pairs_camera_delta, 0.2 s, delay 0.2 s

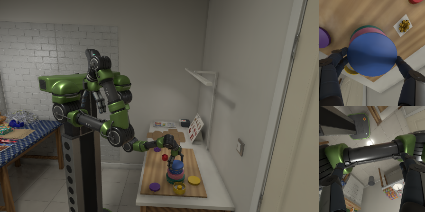R -342 7 976, -5 96 27, 85 18 -49, 126, tips 0 -75 146, 12 74 147, -12 74 147. L 126 438 1433, 4 94 33, 78 -24 59, 104, tips 0 62 146, 12 -59 147, -12 -59 147. Base. Camera 1742, 4 -96 -27

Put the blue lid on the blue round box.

R: position x=+0 y=+0 z=+0 | L: position x=-1 y=+10 z=+3 rotation rx=-2.9 ry=-1.1 rz=+3.3 grip=-15 thumb thumb_x=+0 thumb_y=-7 thumb_z=+2 index index_x=+0 index_y=+6 index_z=+1 middle middle_x=+0 middle_y=+8 middle_z=+1 | base forward=+0 left=+0 turn_left=+0.0
